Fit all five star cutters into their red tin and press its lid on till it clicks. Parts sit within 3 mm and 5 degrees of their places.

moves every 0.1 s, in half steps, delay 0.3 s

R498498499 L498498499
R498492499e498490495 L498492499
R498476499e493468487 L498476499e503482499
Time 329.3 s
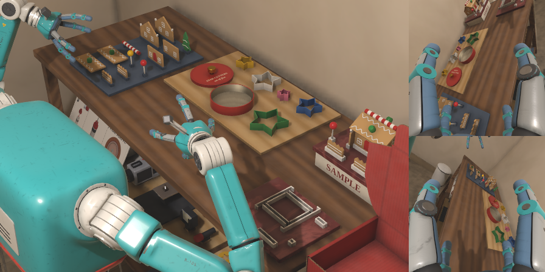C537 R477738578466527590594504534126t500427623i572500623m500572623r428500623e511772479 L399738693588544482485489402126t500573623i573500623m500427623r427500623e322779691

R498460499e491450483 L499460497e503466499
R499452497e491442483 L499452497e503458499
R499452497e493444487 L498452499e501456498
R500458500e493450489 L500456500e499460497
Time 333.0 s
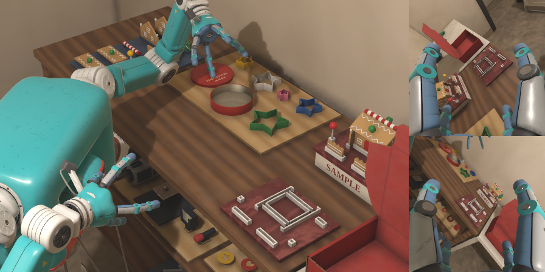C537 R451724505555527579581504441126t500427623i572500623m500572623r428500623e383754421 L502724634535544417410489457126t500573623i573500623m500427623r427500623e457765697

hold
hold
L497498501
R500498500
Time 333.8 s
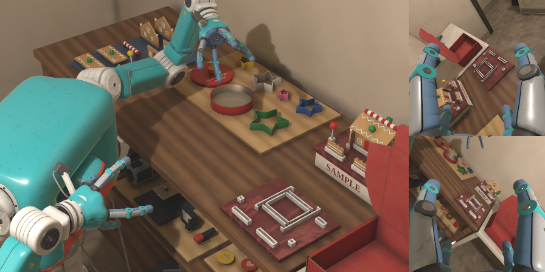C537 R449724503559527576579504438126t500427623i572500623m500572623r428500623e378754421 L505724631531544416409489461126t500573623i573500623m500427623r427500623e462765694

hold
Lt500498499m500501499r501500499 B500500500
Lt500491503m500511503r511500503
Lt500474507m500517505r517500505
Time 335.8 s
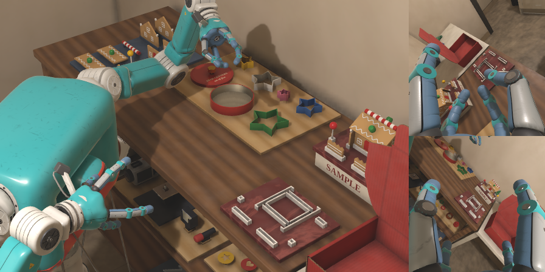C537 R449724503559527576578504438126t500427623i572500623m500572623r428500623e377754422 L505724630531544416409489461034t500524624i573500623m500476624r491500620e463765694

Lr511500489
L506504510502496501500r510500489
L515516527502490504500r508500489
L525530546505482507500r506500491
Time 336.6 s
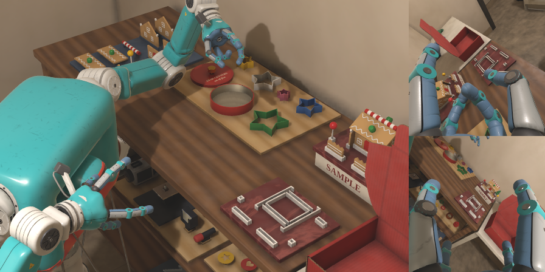C537 R449724503559527576578504438126t500427623i572500623m500572623r428500623e377754422 L509728636536546419412488454034t500524624i573500623m500476623r517500597e460767695

L532538557509468512500r500500495
L530534553511466513500r500500495
L529532551511466513500r500500495
L530534549509468512500r499500495
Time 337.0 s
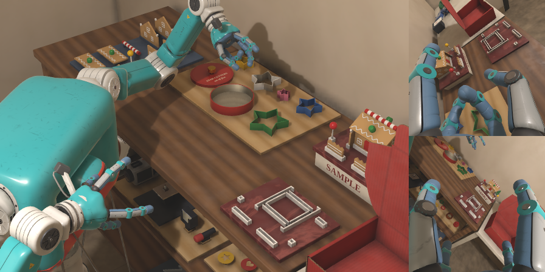C537 R449724503559527576578504438126t500427623i572500623m500572623r428500623e377754422 L517738650549555432427484434034t500524624i573500623m500476623r518500591e454769698

L530534549508468514500r499500495
L530532549508468514500r499500495
L530532549511468513500r499500496
L530534549511468513500
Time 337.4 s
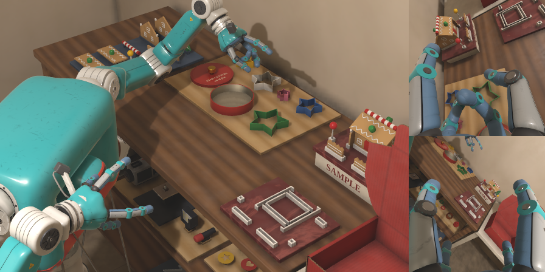C537 R449724503559527576578504438126t500427623i572500623m500572623r428500623e377754422 L524746662558565450448483417034t500524624i573500623m500476623r518500585e449767701

L532534550509466512500
L532534550509466512500e506488501
L531534552509468512500
L533536555509468512500
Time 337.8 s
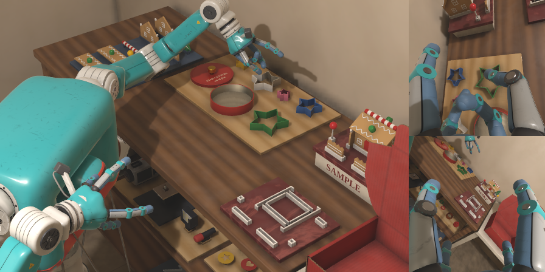C537 R449724503559527576578504438126t500427623i572500623m500572623r428500623e377754422 L531754674560574470471485405034t500524624i573500623m500476623r517500579e448764703

L535538556511468513500
L538540558511468513500
L540546564509468512500
L538554563508472509500e528500486
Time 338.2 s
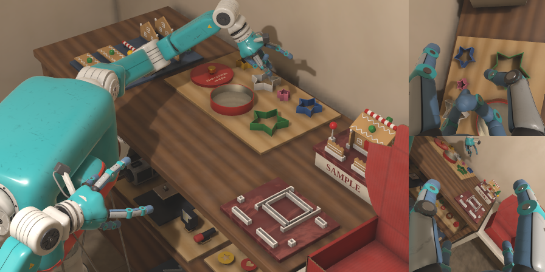C537 R449724503559527576578504438126t500427623i572500623m500572623r428500623e377754422 L539763686557581490498490401034t500524624i573500623m500476623r517500579e450760703

L533562555507480508500
L524562539504488505500
L512550520502494501500
L502532505
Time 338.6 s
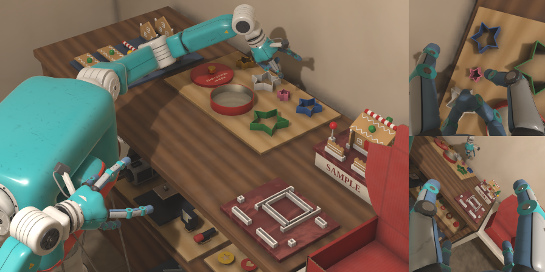C537 R449724503559527576578504438126t500427623i572500623m500572623r428500623e377754421 L547774700549587509522498402034t500524624i573500623m500476623r517500579e455757701

hold
L498500499
hold
L500498500
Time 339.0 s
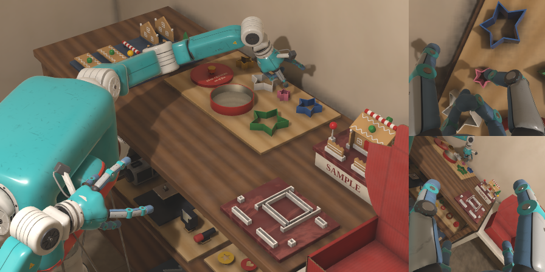C537 R449724503559527576578504438126t500427623i572500623m500572623r428500623e377754421 L551785706547587513527500404034t500524624i573500623m500476623r517500579e457760700

L500506500
L498522499
L497536501
L499540502500498500500
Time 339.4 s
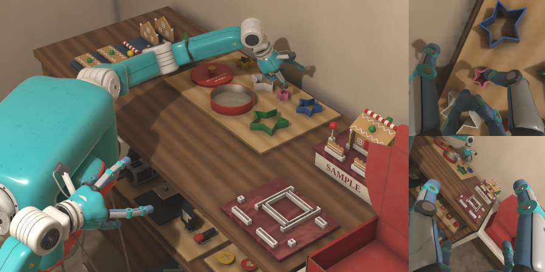C537 R449724503559527576578504438126t500427623i572500623m500572623r428500623e377754422 L551786706547587513527500404034t500524624i573500623m500476623r517500579e457760700

L499534502
L497526501
L497516501e498518495
Le500512496
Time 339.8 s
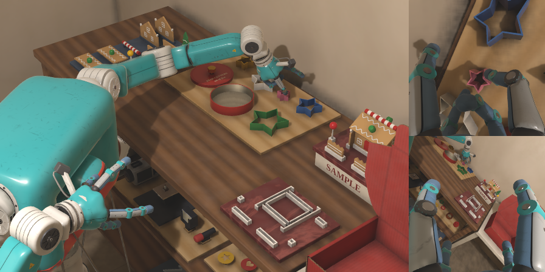C537 R449724503559527576578504438126t500427623i572500623m500572623r428500623e377754422 L551793706547587513528500404034t500524624i573500623m500476623r517500579e456763699

hold
hold
hold
Lt500493499m500508500
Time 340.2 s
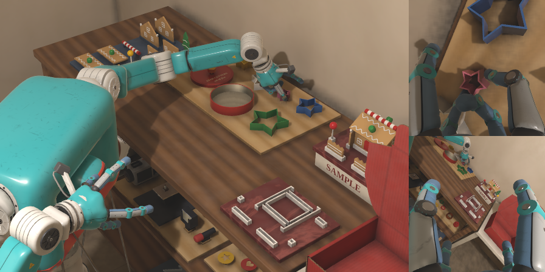C537 R449724503559527576578504438126t500427623i572500623m500572623r428500623e377754422 L550797706547587513528500404034t500524624i573500623m500476623r517500579e455766698

L500498500
Lt500494500m500508500
Lt500498500
Lt500498500m500505499
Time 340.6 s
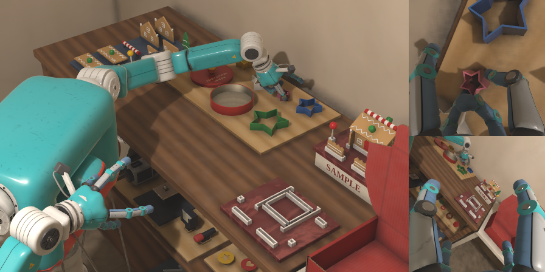C537 R449724503559527576578504438126t500427623i572500623m500572623r428500623e377754422 L550797706547587514528500404031t500522624i573500623m500477623r517500579e455766699

Lt500497499m500506498
Lt500496499m500508497
Lt500495499m500509496
Lt500495498m500510495
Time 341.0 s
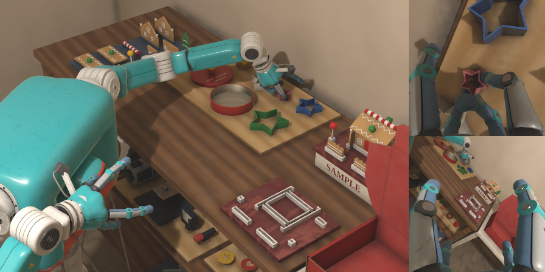C537 R449724503559527576578504438126t500427623i572500623m500572623r428500623e377754422 L551797706547587514528500404021t500518624i573500623m500483624r517500579e455766698

Lt500494497m500511494
hold
hold
L499476502
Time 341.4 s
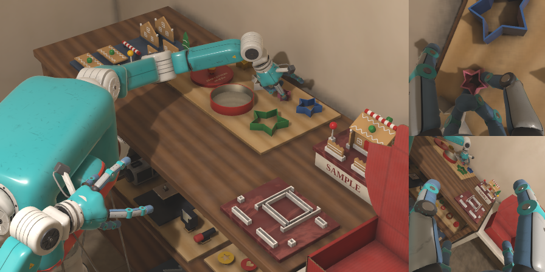C537 R449724503559527576578504438126t500427623i572500623m500572623r428500623e377754422 L551797706547587514528500404020t500517624i573500623m500484624r517500579e455766698

L499454502
L494440499500498500500
L486440497500494500500
L468456496500490500500
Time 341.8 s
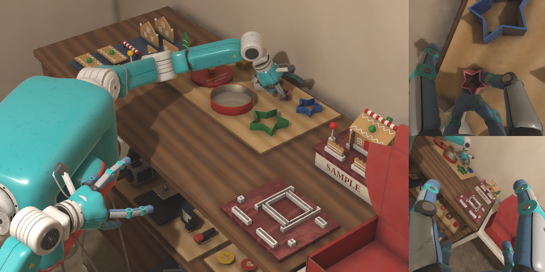C537 R449724503559527576578504438126t500427623i572500623m500572623r428500623e377754422 L551796706546587514528500404019t500517623i573500623m500485623r517500579e455765699

L447478493500488500500e462502518
L425494490500482500500e445518520
L413500488497478501500e436522519
L408502485497478501500e434526515
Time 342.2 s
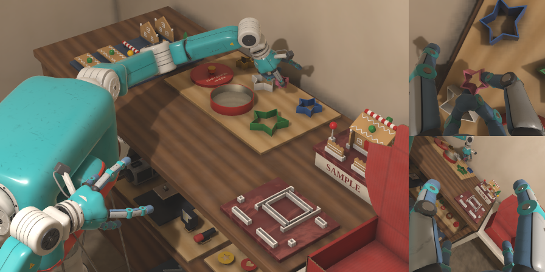C537 R449724503559527576578504438126t500427623i572500623m500572623r428500623e377754422 L547784705546587516532500405019t500517623i573500623m500485623r517500579e454760701

L408502485500478500500
L411506487500478500500
L417506488499482502500
L436508491499488502500
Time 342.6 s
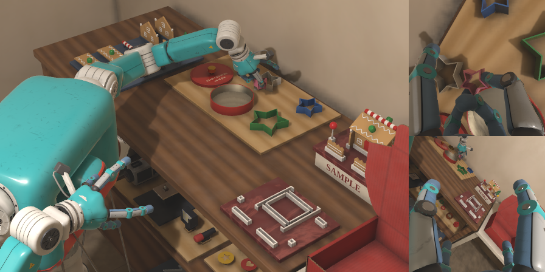C537 R449724503559527576579504438126t500427623i572500623m500572623r428500623e377754422 L529784702543587521546499411019t500517623i573500623m500485623r517500579e440765705

L459506495
L481504496e482496504
hold
L500498500
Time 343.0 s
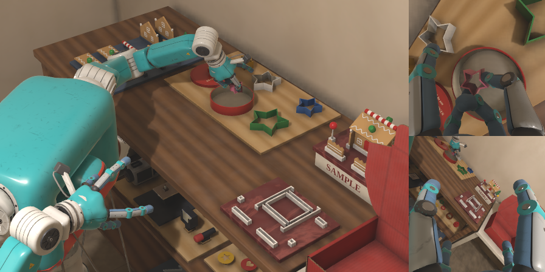C537 R449724503559527576579504438126t500427623i572500623m500572623r428500623e378754422 L511786700540587527557499418019t500517623i573500623m500485623r517500579e428769706

hold
L499498502
L499506502
L499516502497500501500
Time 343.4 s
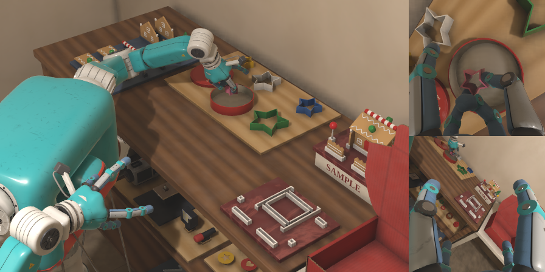C537 R449724503559527576578504438126t500427623i572500623m500572623r428500623e377754422 L509786699540588527557499418019t500517623i573500623m500485623r517500579e425769707

L500520500496500502500
L500522500
L500522500
L497522501498500499500
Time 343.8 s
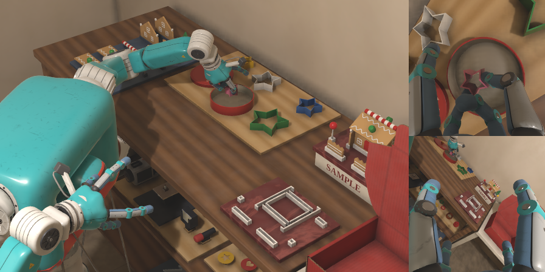C537 R449724503559527576578504438126t500427623i572500623m500572623r428500623e377754422 L509788700540588526558499418019t500517623i573500623m500485623r517500579e425770707

L497520501
L499518502
hold
L499500502
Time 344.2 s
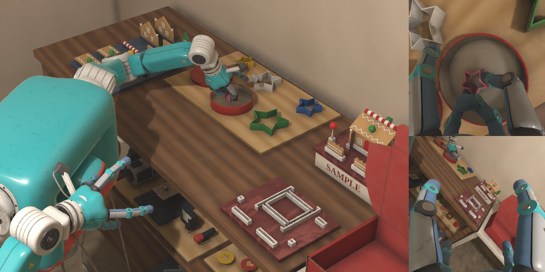C537 R449724503559527576578504438126t500427623i572500623m500572623r428500623e377754422 L509794700539589525558498418019t500517623i573500623m500485623r517500579e423772706

hold
hold
Lt500510500m500492500
Lt500510497m500493499
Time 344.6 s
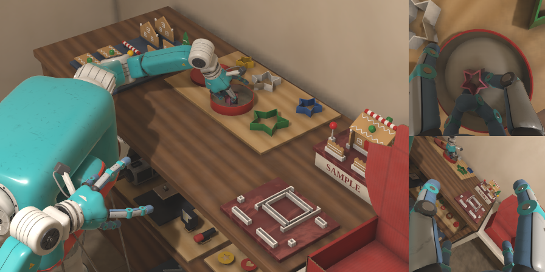C537 R449724503559527576578504438126t500427623i572500623m500572623r428500623e377754422 L509796700539589525558498418019t500517623i573500623m500485623r517500579e422773706

Lt500509496
Lt500512498m500492499
Lt500507502m500490501
Lt500504503m500490501
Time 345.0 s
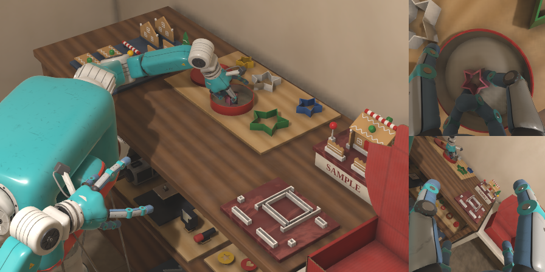C537 R449724503559527576578504438126t500427623i572500623m500572623r428500623e377754422 L509796700539589525558498418028t500524623i573500623m500482622r517500579e422773706

Lt500499502m500493501
hold
hold
hold
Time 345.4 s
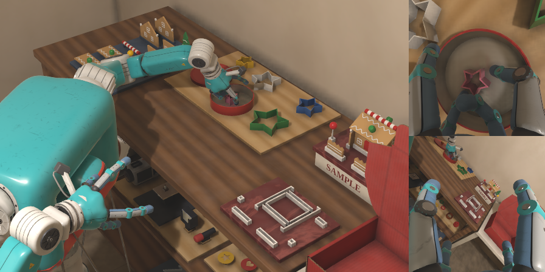C537 R449724503559527576578504438126t500427623i572500623m500572623r428500623e377754422 L509796700539589525558498418048t500533622i573500623m500472623r517500579e422773706

L500478500
L501456503
L504450514
L506458531500498500500
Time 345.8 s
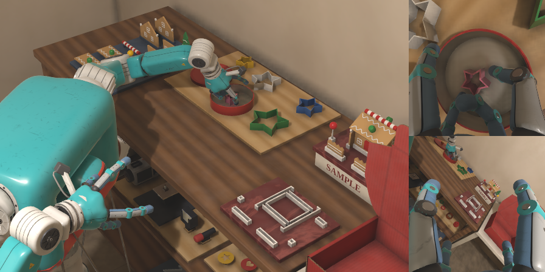C537 R449724503559527576578504438126t500427623i572500623m500572623r428500623e377754422 L509796700539589525558498418049t500532623i573500623m500469623r517500579e422773706

L511476554503496499500
L515492575504496498500e502496501
L520500587504494498500e504500500
L521504592504494498500
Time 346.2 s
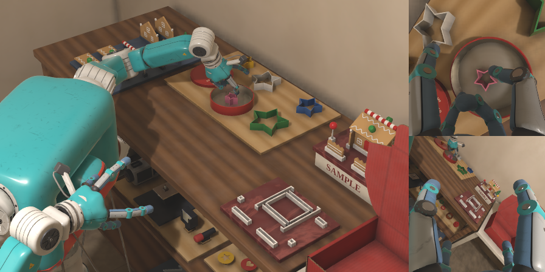C537 R449724503559527576578504438126t500427623i572500623m500572623r428500623e377754422 L510787703539589525558497419049t500531623i573500623m500468623r517500579e425768707

L521502592505492496500
L521500592506492494500
L521502592506492497500
L521502592506492497500
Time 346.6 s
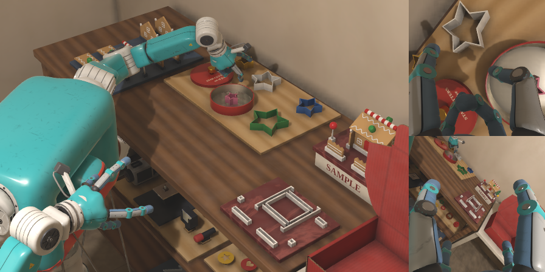C537 R449724503559527576578504438126t500427623i572500623m500572623r428500623e378754421 L514787722539587529561499421049t500531623i573500623m500468623r517500579e426767708

L521502590505494496500e533488498
L519502584505494496500e537490496
L514500565
L508498543503498499500
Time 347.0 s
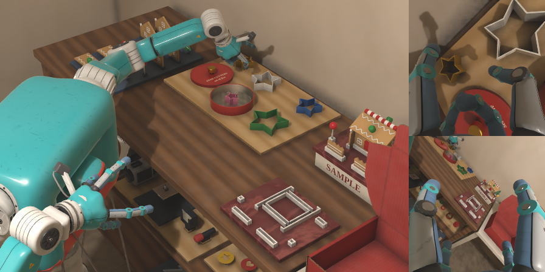C537 R449724503559527576578504438126t500427623i572500623m500572623r428500623e378754421 L519788742540585535566500425049t500531623i573500623m500468623r517500579e430763708

L504498521
hold
hold
L497498501
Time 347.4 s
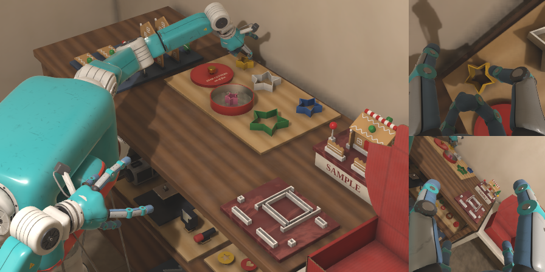C537 R449724503559527576578504438126t500427623i572500623m500572623r428500623e377754422 L522788757540584537568500427049t500531623i573500623m500468623r517500579e437760707

L497500501
L500512500
L501522498500498500500
L499528497
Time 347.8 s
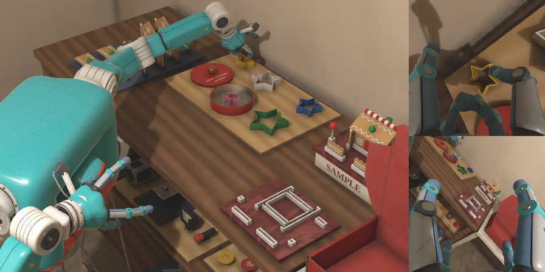C537 R449724503559527576578504438126t500427623i572500623m500572623r428500623e378754422 L522788758540583538568500427049t500531623i573500623m500468623r517500579e437760707

L498528499
L498524499
L498516499499498497500
L498508499
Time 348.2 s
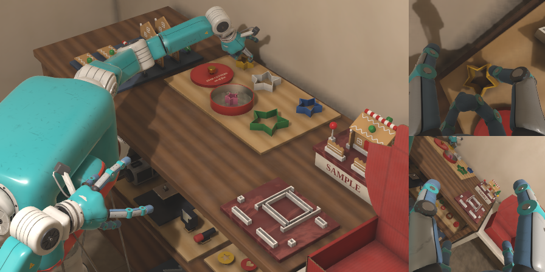C537 R449724503559527576578504438126t500427623i572500623m500572623r428500623e378754422 L522793758540584538569500427049t500531623i573500623m500468623r517500579e437762707

L500502500500500500500
hold
hold
Lt500491500m500508501
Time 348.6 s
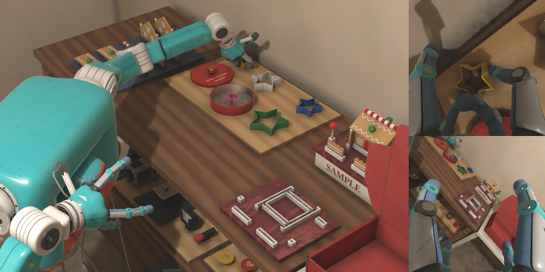C537 R449724503559527576578504438126t500427623i572500623m500572623r428500623e378754422 L522797758540583538569499428049t500531623i573500623m500468623r517500579e436764706

Lt500490500
Lm500508500
Lm500507499
hold
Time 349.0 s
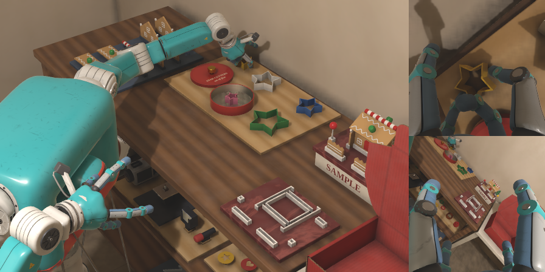C537 R449724503559527576578504438126t500427623i572500623m500572623r428500623e378754422 L522797758540583538569500428047t500530623i573500623m500469623r517500579e437764706

Lm500507499
Lt500498500m500509499
Lt500497500m500510499
Lt500496499m500511498
Lt500494498m500511496
